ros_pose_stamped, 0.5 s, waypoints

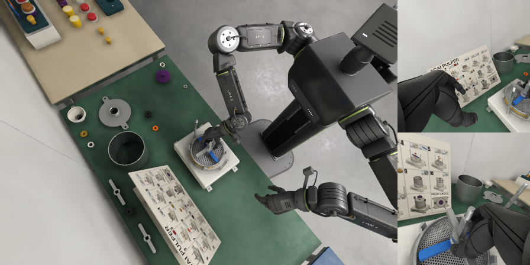R 515 -17 911, 23 33 -92, 82 -57 0, 23, tips 13 15 104, 13 63 106, 5 36 59, -8 34 51, -18 33 47. L 459 240 1103, 3 -45 -89, -100 -6 0, 26, tips 13 -13 105, 13 -66 105, 5 -37 62, -8 -34 55, -18 -33 50. Base. Camera 738 203 1844, -21 -30 -93, -91 42 7
right_pose: {position: {x: 0.5147, y: -0.0166, z: 0.9105}, orientation: {x: -0.868, y: -0.452, z: -0.182, w: 0.096}}
right_gripper: {position: 0.0227}
right_thumb: {thumb_x: 0.0132, thumb_y: 0.0145, thumb_z: 0.1045}
right_index: {index_x: 0.0132, index_y: 0.0631, index_z: 0.1059}
right_middle: {middle_x: 0.0050, middle_y: 0.0364, middle_z: 0.0594}
right_ring: {ring_x: -0.0083, ring_y: 0.0336, ring_z: 0.0514}
right_little: {little_x: -0.0182, little_y: 0.0334, little_z: 0.0471}
left_pose: {position: {x: 0.4593, y: 0.2397, z: 1.1027}, orientation: {x: 0.707, y: -0.667, z: 0.170, w: 0.160}}
left_gripper: {position: 0.0262}
left_thumb: {thumb_x: 0.0126, thumb_y: -0.0126, thumb_z: 0.1048}
left_index: {index_x: 0.0126, index_y: -0.0660, index_z: 0.1054}
left_middle: {middle_x: 0.0055, middle_y: -0.0368, middle_z: 0.0622}
left_ring: {ring_x: -0.0085, ring_y: -0.0337, ring_z: 0.0553}
left_little: {little_x: -0.0181, little_y: -0.0329, little_z: 0.0499}
base: {forward: 0.0000, left: 0.0000, turn_left: 0.000}

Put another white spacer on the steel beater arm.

right_pose: {position: {x: 0.5153, y: -0.0164, z: 0.9454}, orientation: {x: -0.868, y: -0.452, z: -0.182, w: 0.096}}
right_gripper: {position: 0.0228}
right_thumb: {thumb_x: 0.0123, thumb_y: 0.0148, thumb_z: 0.1045}
right_index: {index_x: 0.0122, index_y: 0.0631, index_z: 0.1049}
right_middle: {middle_x: 0.0050, middle_y: 0.0364, middle_z: 0.0621}
right_ring: {ring_x: -0.0083, ring_y: 0.0336, ring_z: 0.0544}
right_little: {little_x: -0.0176, little_y: 0.0337, little_z: 0.0491}
left_pose: {position: {x: 0.4594, y: 0.2399, z: 1.1026}, orientation: {x: 0.707, y: -0.667, z: 0.170, w: 0.160}}
left_gripper: {position: 0.0264}
left_thumb: {thumb_x: 0.0124, thumb_y: -0.0126, thumb_z: 0.1048}
left_middle: {middle_x: 0.0055, middle_y: -0.0368, middle_z: 0.0623}
left_ring: {ring_x: -0.0085, ring_y: -0.0338, ring_z: 0.0549}
left_little: {little_x: -0.0175, little_y: -0.0332, little_z: 0.0500}
base: {forward: 0.0001, left: 0.0002, turn_left: 0.000}
